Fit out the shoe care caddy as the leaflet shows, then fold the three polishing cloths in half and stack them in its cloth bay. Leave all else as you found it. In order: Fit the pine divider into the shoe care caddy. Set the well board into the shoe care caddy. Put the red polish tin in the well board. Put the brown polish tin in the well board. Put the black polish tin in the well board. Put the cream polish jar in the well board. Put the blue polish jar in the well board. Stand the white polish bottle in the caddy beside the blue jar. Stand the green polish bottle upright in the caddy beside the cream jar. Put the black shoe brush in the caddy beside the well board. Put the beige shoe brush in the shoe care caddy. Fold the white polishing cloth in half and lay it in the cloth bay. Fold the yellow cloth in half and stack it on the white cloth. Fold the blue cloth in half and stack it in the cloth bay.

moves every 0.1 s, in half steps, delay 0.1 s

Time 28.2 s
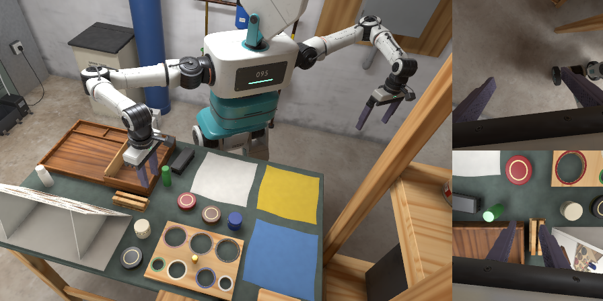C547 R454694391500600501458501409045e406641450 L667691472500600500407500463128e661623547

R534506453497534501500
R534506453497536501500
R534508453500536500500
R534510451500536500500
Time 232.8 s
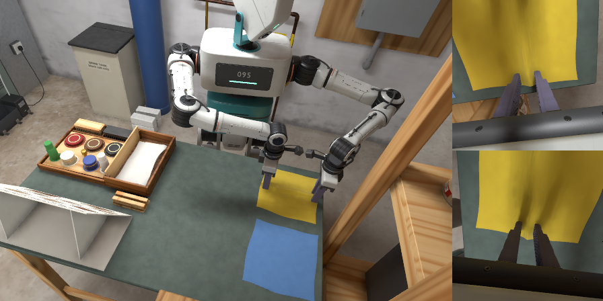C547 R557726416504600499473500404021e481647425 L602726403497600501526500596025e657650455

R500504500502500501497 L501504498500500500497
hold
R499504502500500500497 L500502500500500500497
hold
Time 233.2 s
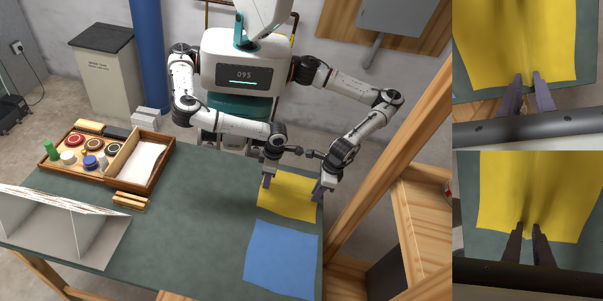C547 R557726416504600499473500404016e481647425 L602726403497600501527500596019e657650455

R499504502500500500497 L502504501499500502497
hold
R497504501502500501497 L502504501500500500497
hold
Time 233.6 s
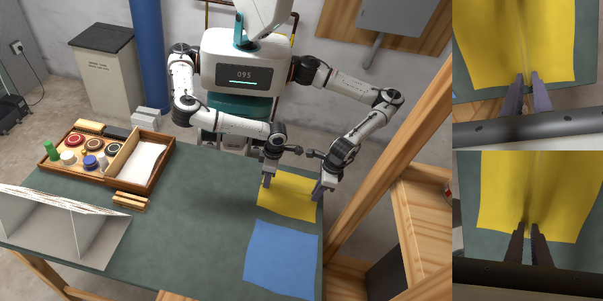C547 R557726416504600499473500404011e481646425 L602726403496600500527501596014e657650455

R497504501501500503497 L501504498500500500497
hold
R499504502500500500497 L501504498500500500497
hold
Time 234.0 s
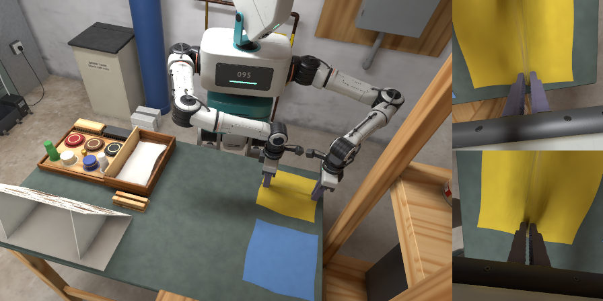C547 R557726416503600499473500404003e481646425 L602726403496600500527501596007e657650455

L502504501500500500497
hold
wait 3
R497504501501500503531 L503504499500500500531
hold
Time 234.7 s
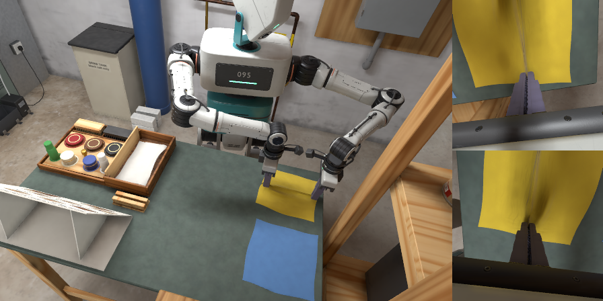C547 R557726416504600498473500404003e480646425 L602726403496600500527501596003e657650455

hold
hold
hold
hold
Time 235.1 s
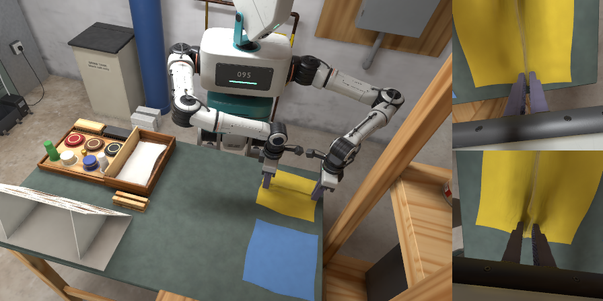C547 R557726416503600499473500404028e481646425 L602726403496600500527501596019e657650455

hold
hold
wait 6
R500488500 L501488504
R499470502502502501500 L499468504
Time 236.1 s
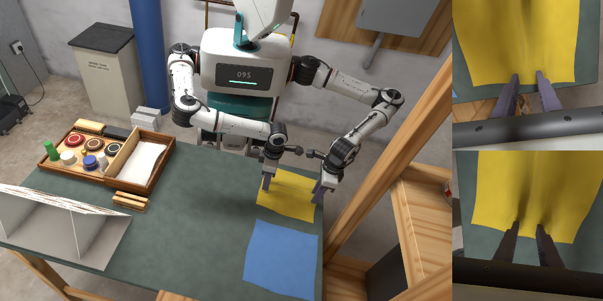C547 R557726416503600499473500404033e481646425 L602726402496600500527501596033e657650455

R491450501 L491450501
R483440500500502500500 L481440500502502501500
R466446505500508500500 L462448495502508501500e482482468
R454458511500514500500 L446458489500514500500e473482456
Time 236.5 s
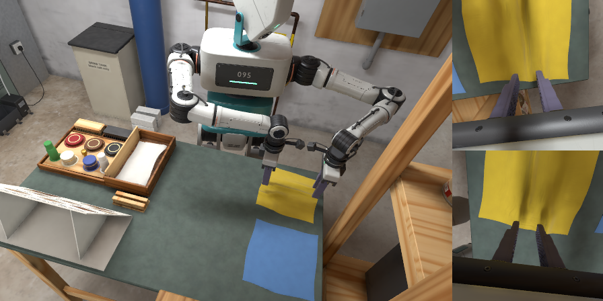C547 R555716416503600499472500404034e478641425 L600716403496600500527501596034e657647454

R445466510502516501500 L439464487500516500500
R444468510502514501500 L436466488500516500500
R445468512501514503500 L434468489500514500500
R445468510499514502500 L434468489500514500500
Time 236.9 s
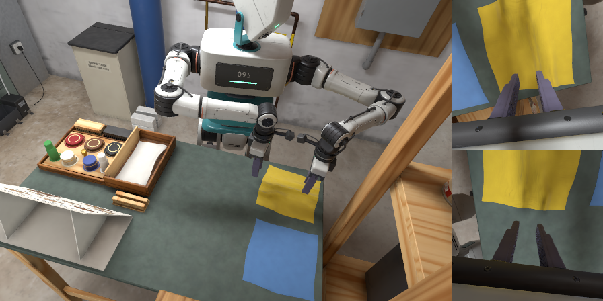C547 R543708418503600499461500408034e466636425 L587707400496600501538501592034e650644444

R445468510500514500500 L434468489500514500500
R444468510502514501500 L434468487500514500500
R444468510502516501500 L433470485500516500500e447478458
R448472509502518501500 L431472484500518500500
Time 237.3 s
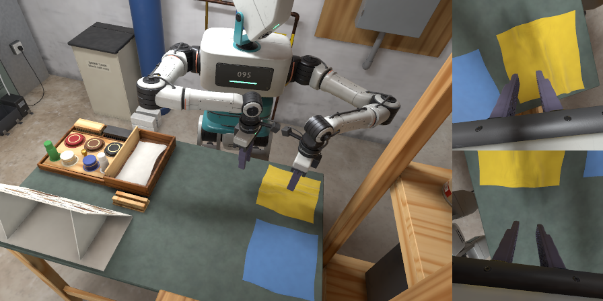C547 R531700420503600499451500413034e454632427 L572700398497600502548500588034e639642433

R452478504502520501500 L432476476500520500500
R456484499499522502500 L435484468499522502500
R465490496499522502500 L444492467499522502500
R474494495500520500500 L456494469499520502500
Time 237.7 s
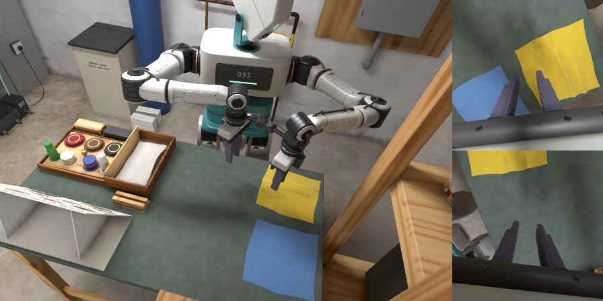C547 R520695421502600498438500421034e444629430 L557695393497600503561500579034e626638424

R483498494502516501500 L468496476500516500500
R489498496502510501500 L476498485498510499500
L488500492
hold
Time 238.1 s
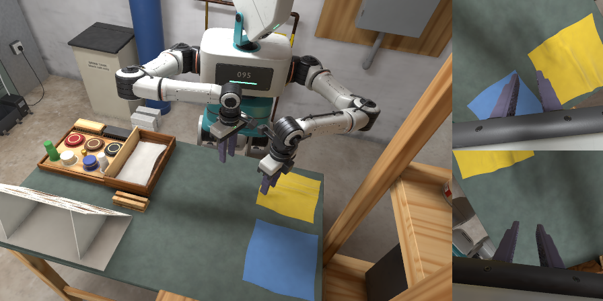C547 R516694420502600499429501429034e440629432 L549694388497600503570500571034e616638420

L500500500499500502500
hold
B500500499
B500500494
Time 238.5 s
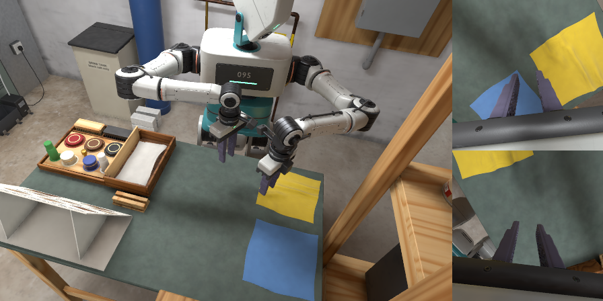C547 R516694420502600499429501429034e440629432 L549694387497600503571501571034e616638420

B500500485
B500500474
R498500499500502500500 B500500463
Re499492502 L498500499 B500500453
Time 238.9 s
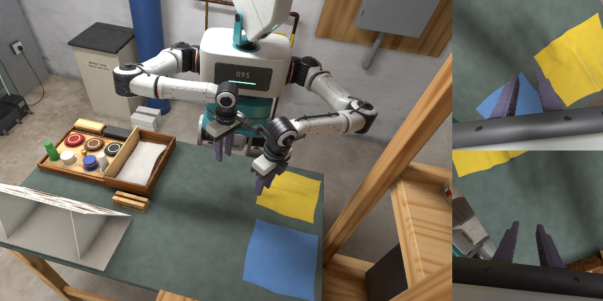C547 R512694421502600499426500433034e436629436 L543694387497600503574501568034e612638417

R497500501 B500500445
B500500438
B500500432
L497500501 B500500427
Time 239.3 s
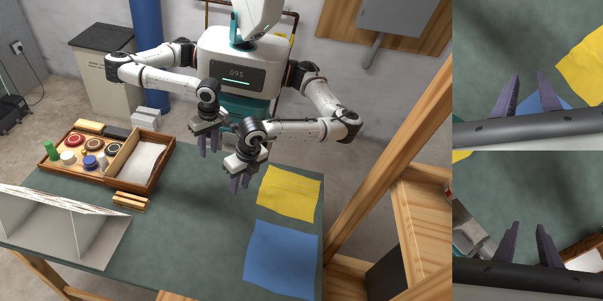C547 R497694426502600498416500446034e425628453 L522694386497600503584501555034e596638404

B500500424
B500500423
L500500500500502500500 B500500424
B500500426
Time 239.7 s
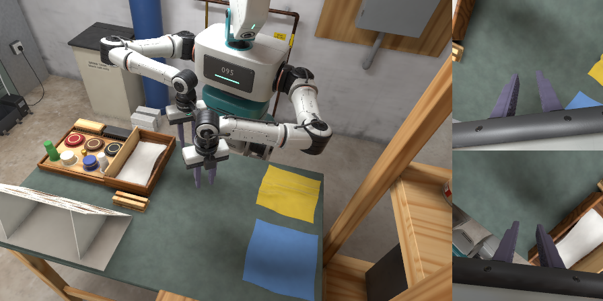C547 R478694436501600498405501468034e415628479 L494694392498600504594500534034e569638392

L500500500500500500500 B500500429
B500500434
B500500440
B500500448
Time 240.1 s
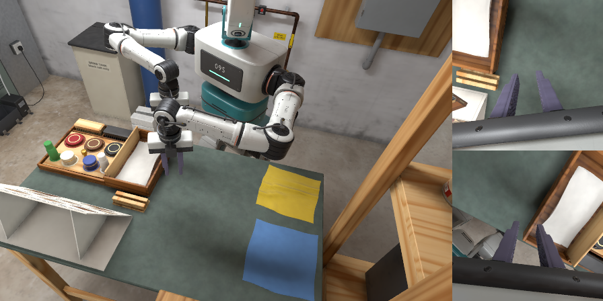C547 R463694449501600498401501489034e411628505 L468694403499600504599500512034e542638387

L503500499 B500500457
B500500467
B500500477
R501500498 B500500488
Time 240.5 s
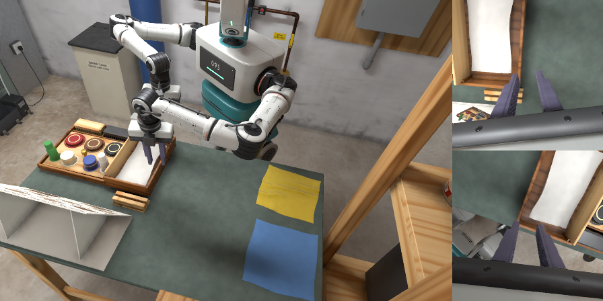C547 R455694459501600498400501503034e412628522 L454694412500600504600500498034e525638386

L501500498
hold
hold
hold
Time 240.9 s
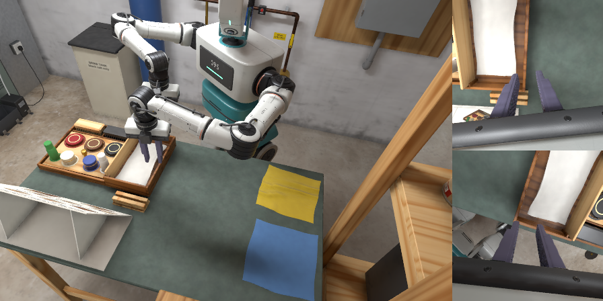C547 R455694460500600498400500505034e412628524 L452694414500600504600500496034e523638386

R492506499500502500497 L489506502500502500497
R484514497 L475514504500504500496
R475522498500506500500 L464522504498506499500
R469526498500508500500 L457526502498508499500
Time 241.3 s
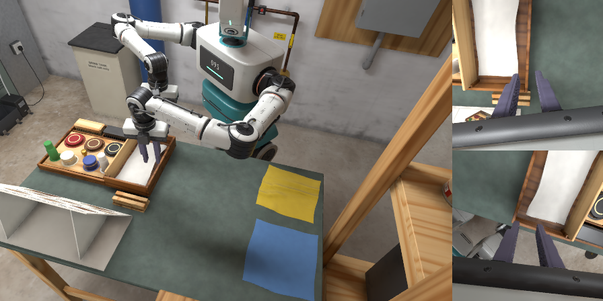C547 R453695460500600498400500506031e412629525 L450695414500600504600500494030e520638388

R466526499500510500500 L453526500500510500500
R466526501500510500500 L451526500499510502500
R468528499499510502500 L453526502499508502500
R468526499499508502500 L453526502499508502500
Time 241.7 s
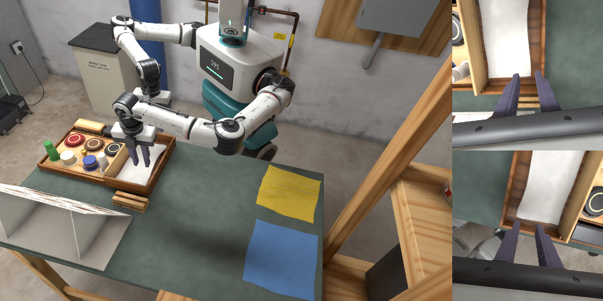C547 R446701460500600498401501513031e410632528 L440701414501600504599500487030e512641393

R468526499500508500500 L453528500499510502500
R468528499500510500500 L453528500500510500500
R470532500500510500500 L457530502500508500500
R475536500498508499500 L463536502499508502500
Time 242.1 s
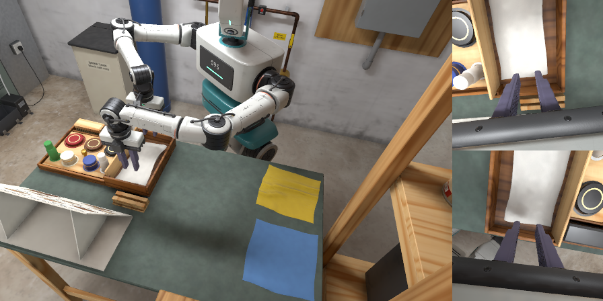C547 R440707460500600498402500519031e409635530 L431706415501600504598500481030e503644401

R478540501 L471540503
R482540502 L478542503
R487540502 L485540501
R491536501 L489534500
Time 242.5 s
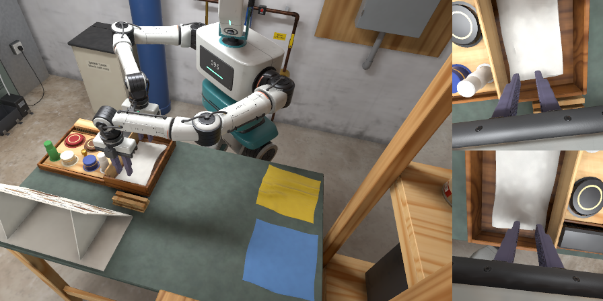C547 R434716460500600497403501524031e408640532 L423716415501600504597500477030e497648408

R495526502 L493526502
R497516503 L495518502
R497510501 L498510499
hold
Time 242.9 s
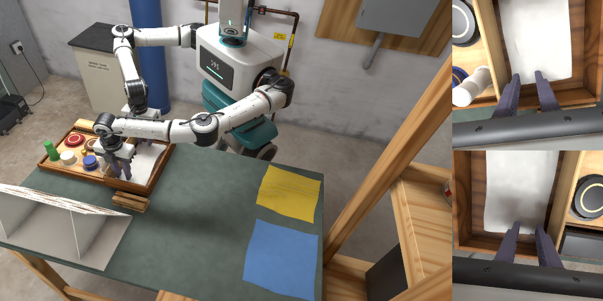C547 R432722461500600497403501523031e408643532 L421722416501600504597500477030e495651410

hold
hold
R500502500 L500504500
R500506500 L500508500
